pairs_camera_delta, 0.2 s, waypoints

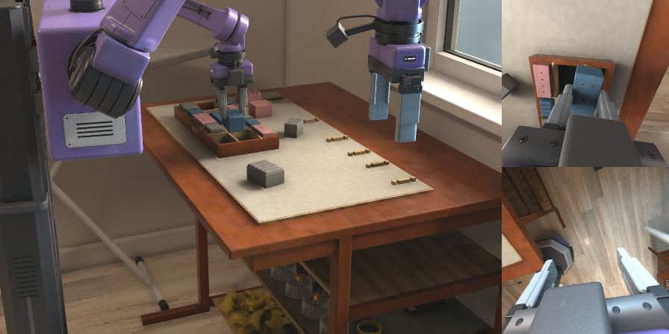R 209 -67 1127, 0 93 37, 22 36 -91, 94. L -45 -135 1860, 2 93 37, -96 12 -26, 38. Base. Camera 679, -1 -93 -37

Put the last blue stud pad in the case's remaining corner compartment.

R: position x=+0 y=+0 z=+0 rotation rx=+0.0 ry=+0.0 rz=-0.1 | L: position x=-23 y=+6 z=+4 rotation rx=-0.1 ry=-5.7 rz=-1.7 grip=-10 | base forward=+0 left=+0 turn_left=+0.0
